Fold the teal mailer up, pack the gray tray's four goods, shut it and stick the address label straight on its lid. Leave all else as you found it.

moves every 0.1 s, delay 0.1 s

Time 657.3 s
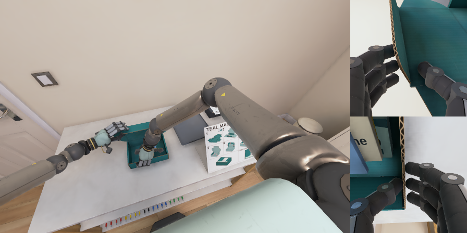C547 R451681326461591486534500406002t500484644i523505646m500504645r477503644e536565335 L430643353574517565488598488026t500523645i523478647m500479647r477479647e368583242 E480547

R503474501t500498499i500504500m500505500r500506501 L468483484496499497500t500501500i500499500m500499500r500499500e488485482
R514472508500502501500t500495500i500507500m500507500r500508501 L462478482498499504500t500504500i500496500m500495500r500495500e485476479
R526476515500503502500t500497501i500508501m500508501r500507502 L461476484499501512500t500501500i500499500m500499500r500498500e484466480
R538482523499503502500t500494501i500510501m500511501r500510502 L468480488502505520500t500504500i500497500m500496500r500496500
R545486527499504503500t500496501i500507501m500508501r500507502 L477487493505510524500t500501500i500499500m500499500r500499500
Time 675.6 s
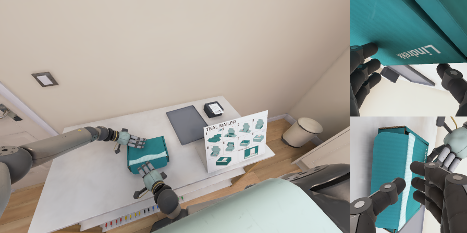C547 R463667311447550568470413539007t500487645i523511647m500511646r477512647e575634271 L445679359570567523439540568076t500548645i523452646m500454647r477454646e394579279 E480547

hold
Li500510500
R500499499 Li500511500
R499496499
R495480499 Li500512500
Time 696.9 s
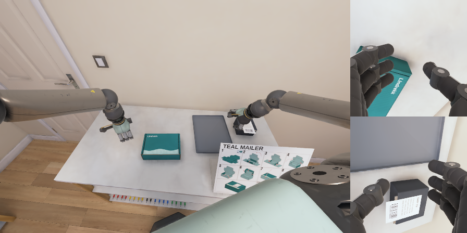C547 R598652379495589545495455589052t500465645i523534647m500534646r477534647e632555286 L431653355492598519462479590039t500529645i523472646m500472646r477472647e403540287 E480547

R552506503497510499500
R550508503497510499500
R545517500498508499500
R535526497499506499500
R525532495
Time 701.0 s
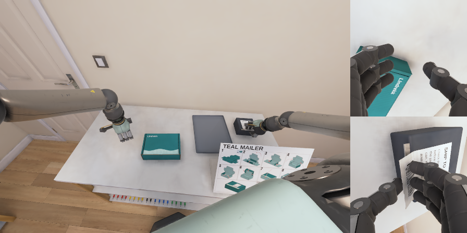C547 R629673379506587550509450586003t500487645i523509647m500508647r477512646e632560286 L431653355492598519462479590039t500529645i523472646m500472646r477472647e403540287 E480547

Rt500505500m500499499r500495500
Rt500505500i500499500m500499499r500495500
Rt500501499i500498499m500497499r500501500
R499498499t500503498i500496498m500494498r500499499
R500491502t500507496i500494497m500492497r500498498
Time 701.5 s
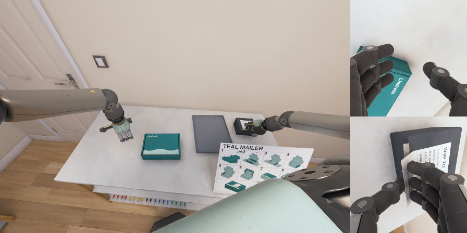C547 R629673379506587550509450586001t500489645i523507647m500507647r477508647e632560286 L431653355492598519462479590039t500529645i523472646m500472646r477472647e403540288 E480547

R500483505t500509496r500497498
R500477506
R500475507t500506498
R500475507r500499500
R499473507m500493497
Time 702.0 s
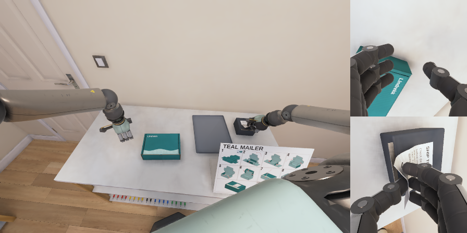C547 R629664383506587550509450586000t500492644i523502645m500506647r477505645e633556285 L431653355492598519462479590039t500529645i523472646m500472646r477472647e403540287 E480547

R496468506i500499500
R491462504m500492497r500499500
R477466500502498501500
R462473497504496502500
R450482495505494503500e502497496
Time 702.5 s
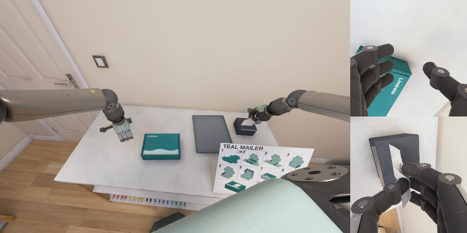C547 R622647385504586552508448585000t500492644i523501645m500506647r477504645e634548283 L431653355492598519462479590039t500529645i523472646m500472646r477472647e403540287 E480547

R444489494506493503500e501503498
R441493494507493503500
R441495493507493503500
R441494493507493503500
R441494493507493503500
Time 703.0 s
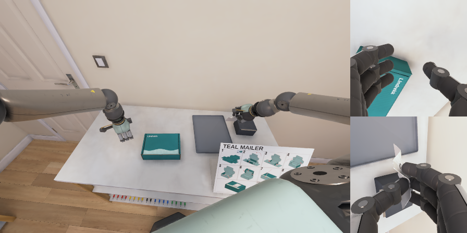C547 R591642383493579561501439579000t500492644i523501645m500506647r477504645e634550283 L431653355492598519462479590039t500529645i523472646m500472646r477472647e403540287 E480547

R441493492508492504500
R441494491508492504500
R442494489508493503500
R441493488508492504500
R442493487509492504500
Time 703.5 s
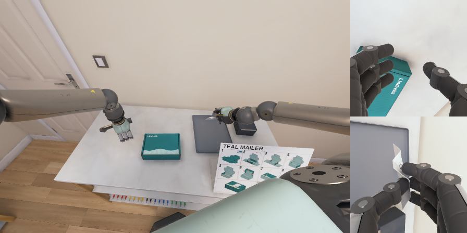C547 R559639379479569570494428569000t500492644i523501645m500506647r477504645e631559288 L431653355492598519462479590039t500529645i523472646m500472646r477472647e403540287 E480547

R442493486510492504500
R442493484510492504500
R443493484510492504500
R444494485510492504500e482537512
R443493485510492504500e478540512
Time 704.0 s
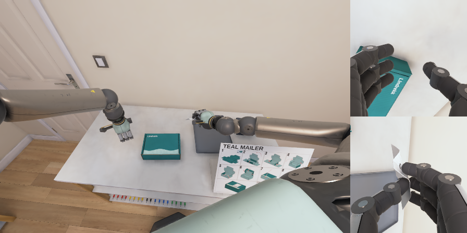C547 R527636372464554576490417554000t500492644i523501645m500506647r477504645e625577294 L431653355492598519462479590039t500529645i523472646m500472646r477472647e403540287 E480547

R443492485510493504500e474544511
R446494484509493504500
R468496490506495502500
R489498496
hold
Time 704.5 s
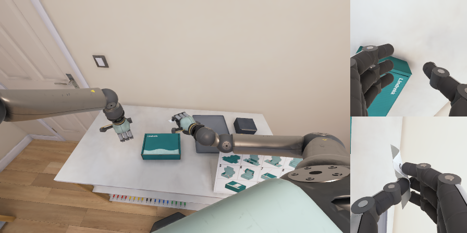C547 R503633367453541578490410541000t500492644i523501645m500506647r477504645e615592297 L431653355492598519462479590039t500529645i523472646m500472646r477472647e404540287 E480547

hold
Rm500491496
hold
B500502496
B502509484
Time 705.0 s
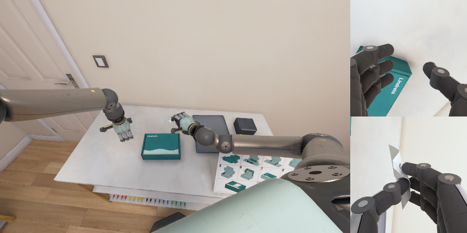C547 R503633367453541578490409541000t500492644i523501645m500506647r477504645e615592296 L431653355492598519462479590039t500529645i523472646m500472646r477472647e403540288 E480547

B504519468
B507528453
B509535441
B510539435
B510540432
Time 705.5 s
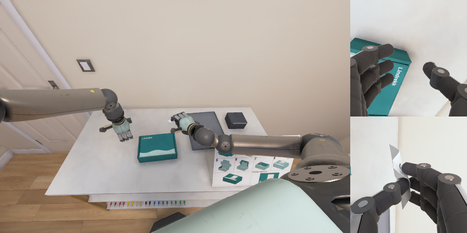C547 R503633367452541578490409541000t500492644i523501645m500506647r477504645e614593294 L430653355492598519462479590039t500529645i523472646m500472646r477472647e402540290 E480547

B510538434
B509534440
B507528451
B504519465
B502510482
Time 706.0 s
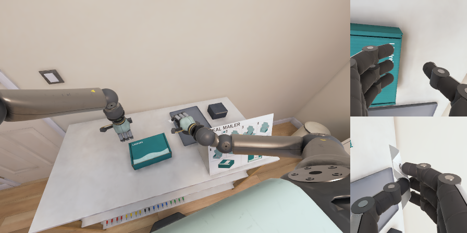C547 R504633367453541578490410541000t500492644i523501645m500506647r477504645e616592296 L431653355492598519462479590039t500529645i523472646m500472646r477472647e404540288 E480547

hold
hold
hold
hold
hold
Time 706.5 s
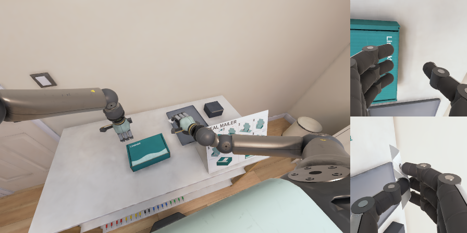C547 R503633367452541578490409541000t500492644i523501645m500506647r477504645e614592297 L431652355492598519462479590039t500529645i523472646m500472646r477472647e403540287 E480547

R496500496
R484504486503497501500 L497502498500501500500
R470508475506494502500 L497504498
R463512471507494502500 L498503498
R463513472506496501500
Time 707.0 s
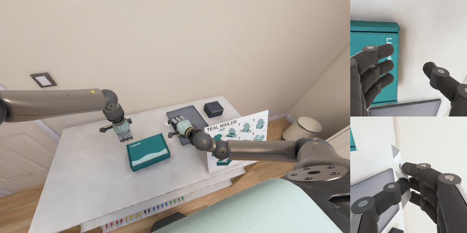C547 R494636360447536577489407536000t500492644i523501645m500506647r477504645e608603295 L430654355492598519463479590039t500529645i523472646m500472646r477472647e403541287 E480547

R465515474506500501500 L499499499
R467515478506503500500e456541488 L499499499
R468517480505505499500e452539486
R468517482505507499500e449536482
R469519482504508499500e446533478
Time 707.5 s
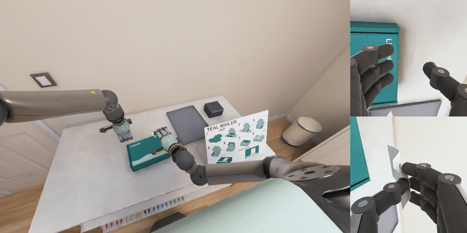C547 R476645348450528582490404527000t500492644i523501645m500506647r477504645e585625287 L430654355492598519463479590039t500529645i523472646m500472646r477472647e403541288 E480547

R470518483504508499500e446527478
R469519482504508499500e445523476
R471516484504508499500t500503499m500490496e448519472
R483509490503505499500e468510480
R495503496
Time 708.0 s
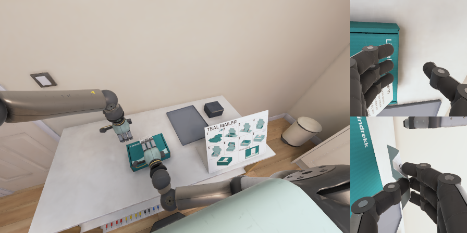C547 R461655340462523590491403521000t500492644i523501645m500505647r477504645e560636274 L431654355492598519463479590039t500529645i523472646m500472646r477472647e404541288 E480547

hold
L502499500500501500500
L501499499
R500499499
R500500499499500500500 L499502498
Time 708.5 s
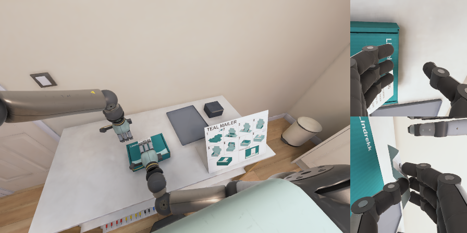C547 R460655340463522590491403520000t500492644i523501645m500505647r477504645e559636274 L430654355492598519464479591039t500529645i523472646m500472646r477472647e403541288 E480547

R501507500498500499500 L497518495500499500500
R502514501496499498500 L496533492
R502517499494499498500 L497526494501499500500
R502517497492500497500 Le497510499
R502516494492500496500 L500499499
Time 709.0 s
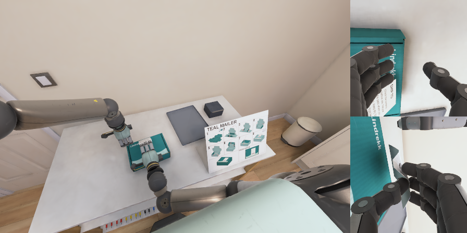C547 R461662340463530588488405528000t500492644i523501645m500505647r477504645e561636273 L429664353492598519462479590039t500529645i523472646m500472646r477472647e402548288 E480547

R502516492491500496500
R503515493490500496500 L501499498
R503515493489500496500
R503509496493500497500
R501502498
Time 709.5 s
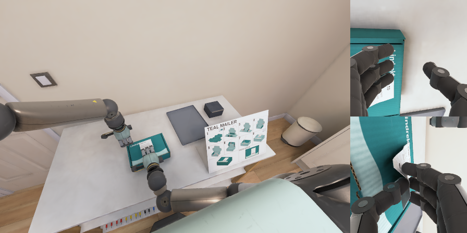C547 R462670337466548581482412544000t500492644i523501645m500505647r477504645e561636272 L429664353492598520462479590039t500529645i523472646m500472646r477472647e402548288 E480547

hold
R500499499
hold
hold
R501499500
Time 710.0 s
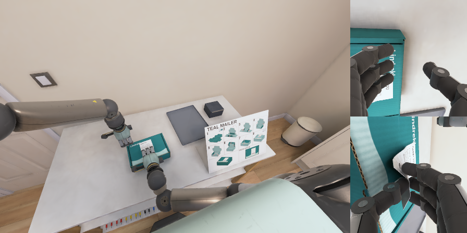C547 R462671337467548581481413545000t500492644i523501645m500505647r477504645e561636272 L429664353492598520462479590039t500529645i523472646m500472646r477472647e402548288 E480547

R502499500 L501499500
Re502497505
hold
hold
hold
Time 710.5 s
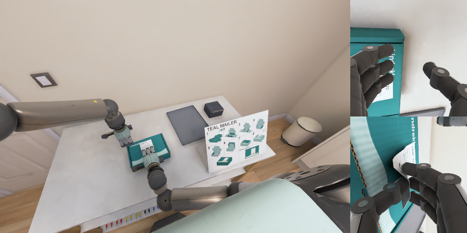C547 R463671337466548581481412545000t500492644i523501645m500505647r477504645e561636273 L429664353492598520462479590039t500529645i523472646m500472646r477472647e402548288 E480547

L520502505
L540506512
L550509516
L547511515500500500500
L529516509
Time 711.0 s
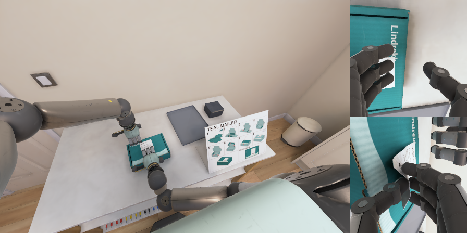C547 R463671337467548581481412545000t500492644i523501645m500505647r477504645e561636273 L446667358492598519462479590039t500529645i523472646m500472646r477472647e418555294 E480547

Ri500499500m500490495r500499500 L512521503
L502520499
L499514499
L500506499
L500503499
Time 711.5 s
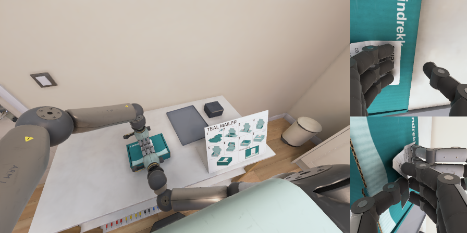C547 R463671337467548581481412545000t500491645i523500645m500505647r477503645e561636273 L451676360492598519462479590039t500529645i523472646m500472646r477473646e423561295 E480547

Lr500499500
hold
Li500499501m500499501
L500504499
Lr500498501
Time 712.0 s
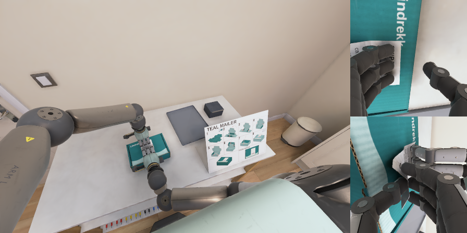C547 R463671338467548581481412545000t500491645i523500645m500505647r477503645e561636273 L451676360492598519462479590039t500529645i523473646m500473646r477473646e423561295 E480547

hold
L499505500
hold
hold
Rt500503499m500495498 Li500498501r500497501
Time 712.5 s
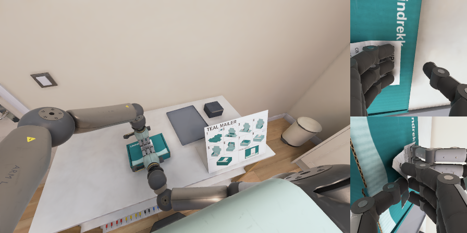C547 R462671338467548581481412544000t500491645i523500645m500505647r477503645e561636274 L451676361492598519462480590039t500529645i523473646m500473646r477473646e423562296 E480547

Rt500499500m500499500 Li500498502m500498502
Ri500501500m500501500r500501500 L500505499
Rt500499500
R500499500t500499500i500502500m500501500r500502500
Rt500499500i500502500m500502500r500502500
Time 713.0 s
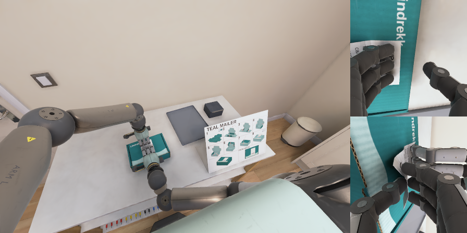C547 R462671338467548581481412545000t500489645i523501645m500506647r477504645e561636274 L451676361492598519462480590038t500529645i523473647m500473647r477472646e423562296 E480547

Rt500497500i500503500m500503500r500503500
Rr500502500 Lr500498501
Rt500497499
Li500497501m500497501
Rt500496499i500503500m500503499r500503500
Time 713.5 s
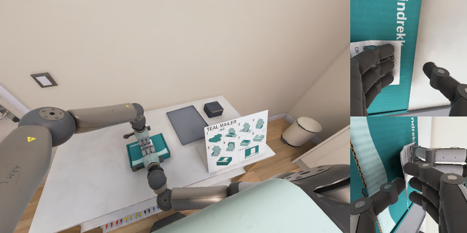C547 R462671338467548581481412545004t500486645i523503645m500509647r477506645e561636274 L451676361492598519462480590038t500529645i523473647m500473647r477472647e423562296 E480547

R500499499t500496500i500507501m500505499r500505501
Rt500496500i500508501
R500499499i500507501m500503500r500504501
Rt500496500i500506501m500503500r500505501 Li500497500
Ri500505501
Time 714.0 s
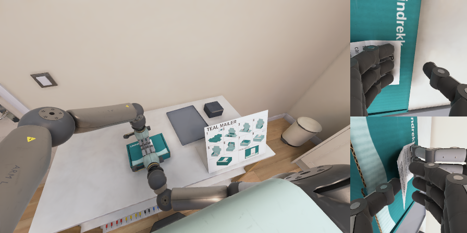C547 R462671338467548581481412545014t500481645i523511646m500513646r477511646e561636274 L451676361492598519462480590039t500529645i523473647m500473647r477472647e423561296 E480547

R500498500t500494500i500506501m500504500r500506501
hold
R502499495m500503500
R505501488i500501500
R508503480500498500500t500503499i500498500m500499500r500498500 Lm500497501r500498501
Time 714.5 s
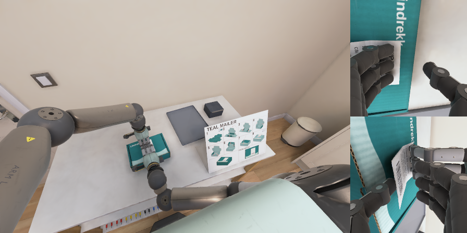C547 R463670337467548581481412544026t500474645i523518647m500517646r477518647e562636273 L451676361493598519462480590039t500529645i523472646m500472647r477472647e423561296 E480547

R510504475500496500500t500508498i500496499m500496499r500496499
R510505475501492501500t500510497i500496499
R508507477502487502500t500508498i500496499m500496499r500496499 L499505498i500499501
R507509480503484502500t500504499i500498500m500498500r500498500
R506510480503483502500t500503499i500499499r500498499
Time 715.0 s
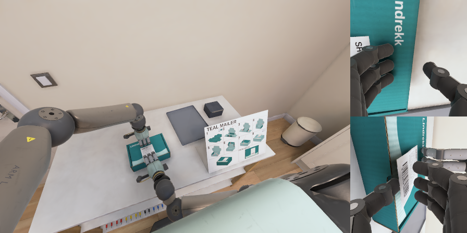C547 R467674326454545576476411539013t500482643i523514646m500514646r477514646e576634272 L451676361493598519462479590039t500529645i523472646m500472647r477472647e423562296 E480547

R505513481503484502500t500501500r500500499e530486515
R504517486502486502500t500501499r500500499 Li500499501
R501522493502491502500m500499499
R499527499501496501500t500503499i500498500m500497499r500498500 Lm500497500
R496524505
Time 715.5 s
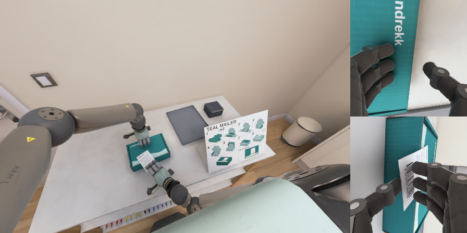C547 R468683318436540565472408529010t500484642i523513645m500513645r477513645e584630276 L451676361492598519462480590039t500529645i523472647m500472647r477472647e423562296 E480547

R494515511
R495506510t500502500i500498500r500498500
R498502505r500499500 Li500499501
Lm500498501
Rt500502500
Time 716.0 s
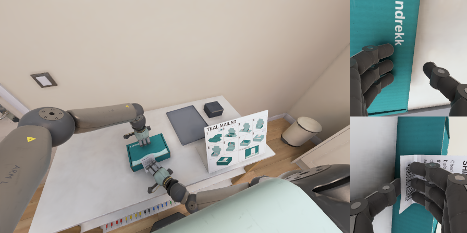C547 R467689322436540565472409529006t500487642i523510645m500510645r477510645e582630277 L451676361492598519462480590040t500529645i523472647m500471646r477472647e423562296 E480547

hold
Rt500496503i500505502m500504502r500504502
Rt500497502i500503501m500503501r500503501 Lm500499501
R499500499t500501500i500501500m500501500r500501500 Lr500497500
Rt500502500
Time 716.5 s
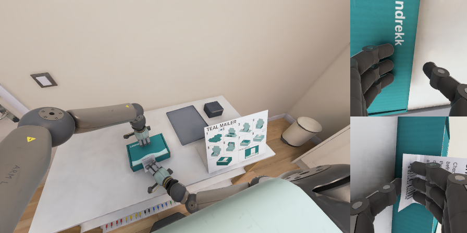C547 R467689322436540565472409529009t500486644i523513646m500513646r477513646e582630277 L451676361492598519462480590040t500529645i523472647m500471647r477472647e423562296 E480547

Rt500501500i500500501 Li500499501
R499499500t500499501i500501501m500501501r500501501
Rt500498501
R499499500500501500500 Lm500499501
R499500499500505500500t500498500i500501500r500501500 Lr500499501
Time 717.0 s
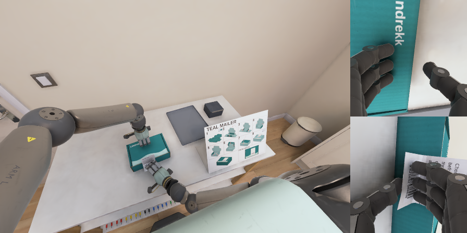C547 R466689322436540565472409529009t500486644i523513646m500513646r477513646e581631277 L451676361492598519462480590040t500529645i523472647m500472647r477472646e423562296 E480547

R498500499500510500500t500499500r500501500
R498500499500513500500m500501500
R498499500500513499500t500499501e477510485 Lm500499501
R499499500500513499500
R499499500500513500500t500500501m500499500
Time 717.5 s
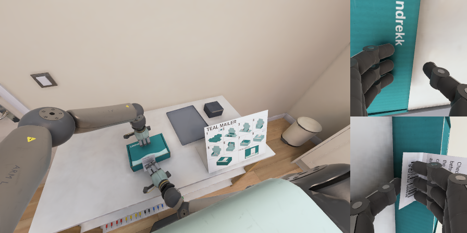C547 R466689323450541576477409534012t500484645i523514647m500514646r477514646e571636269 L451676361492598519462480590039t500529645i523473647m500472647r477472647e423562296 E480547

R499500500500513500500t500502499i500499500r500499500
R499500499500512500500t500506498i500497499m500497499r500497499
R499499500500508500500t500507497i500496499m500496499r500496499
Rt500505498m500497499r500497499
Rt500502500i500499500m500499500r500499500
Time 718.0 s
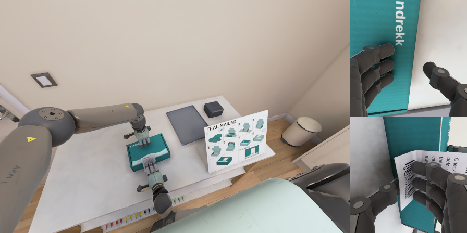C547 R466688323465541584485409537004t500489643i523511646m500511646r477511646e562638262 L451676361493598519462480590039t500529645i523473647m500472647r477472647e423562296 E480547

Rt500501500i500499500m500499500r500499500
Rt500503499i500498500m500498500r500498500 Li500498500
R499500499t500496502i500502501m500502501r500502501
Rt500499500i500500501m500501500r500501500
Rt500503500i500498500m500499500r500499500
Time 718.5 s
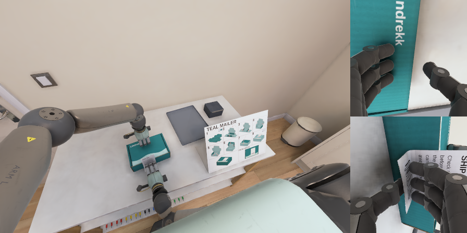C547 R466689323465541584484409538003t500490643i523510646m500511646r477510646e561638262 L451676361493598519462480590039t500529645i523472646m500472647r477472647e423562296 E480547

Rt500506498i500496499m500496499r500497499
Rt500498501i500500499m500501501r500501501
Rt500500501i500500499m500499500r500500501 Li500498501
Rt500502499i500498499m500498499r500498499
Rt500505498i500496500m500497499
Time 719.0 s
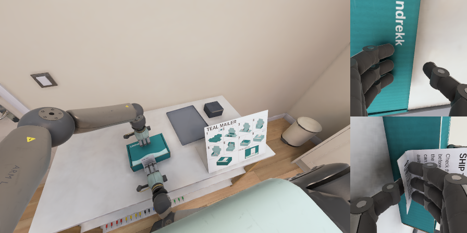C547 R466689323465541584484409538002t500491644i523509645m500510646r477510646e561638262 L451676361493598519462480590039t500529645i523472646m500472647r477472647e423562296 E480547

Rt500505498m500497499r500497499 Lr500499501
hold
Ri500498499m500497499
Rt500503499m500496499r500498500 Lr500499500
hold
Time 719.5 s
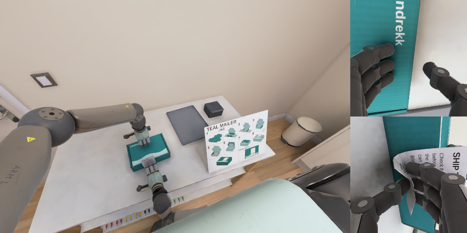C547 R466689323465541584484409538000t500494643i523505645m500509646r477507645e561638262 L451676361493598519462480590039t500529645i523472647m500472647r477472647e423562296 E480547

hold
R502490496i500499500 L492485497i500497501
R504479492 L484467494
R503471492502500500500m500496499 L472461491i500500499m500501500r500501500e468466492
R501468496503500501500 L463469486i500502499m500501499
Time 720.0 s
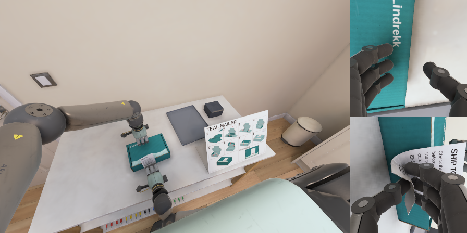C547 R467683320465541584484409538000t500494643i523504645m500509646r477506645e564638260 L447668359492598519462479590040t500529645i523470647m500471647r477471647e414552293 E480547

R500464501505500502500t500504499e504500494 L457473486
R499463507506500502500i500499500e503501488 L460477488
R497465512506500503500m500495498e500501491 L475486493
R496468518506501503500r500499500 L493495497
R494474525506500502500i500498500m500494498
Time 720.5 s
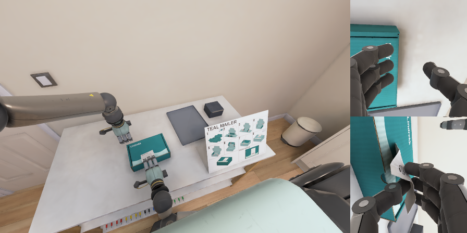C547 R467664324463532587488405529000t500494643i523504645m500509646r477505645e566638258 L429657354492598520462479590039t500529645i523472647m500472647r477472647e401544287 E480547

R491480531505500502500
R489486533505500502500
R489489530504500502500t500505499r500499500
R494493518t500505498
R498497505501500501500m500493498
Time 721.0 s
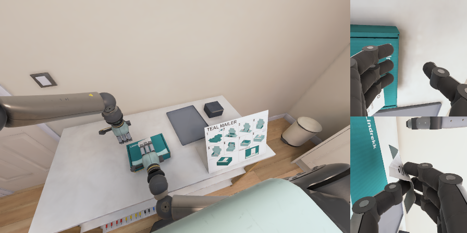C547 R461655340463523590491403521000t500494644i523503645m500509647r477504645e561638266 L429657354492598519462479590039t500529645i523472647m500472646r477472647e401544287 E480547

Rr500499500
Rm500492497
Rt500505498 L500499499
Ri500498500
hold
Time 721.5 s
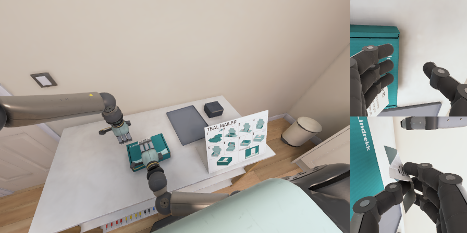C547 R461655341462522590491403521000t500494644i523503645m500508647r477504645e561638266 L429657354492598519462479590039t500529645i523472647m500472646r477472647e401544287 E480547

R501500499r500499500 L499500499
Rm500492497
L500499499
R501499499
hold
